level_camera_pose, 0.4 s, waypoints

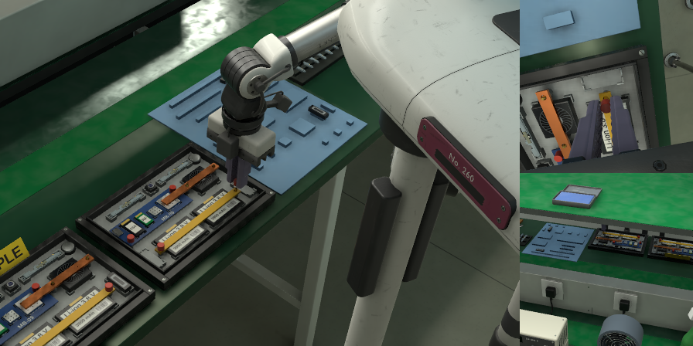R 34 989 1088, -1 100 1, 78 1 -63, 11. Base. Camera 1040, 5 67 74, 100 -7 0
R509747522499600501578501437011 B500500500

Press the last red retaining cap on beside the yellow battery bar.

R508749522499600501578501437000
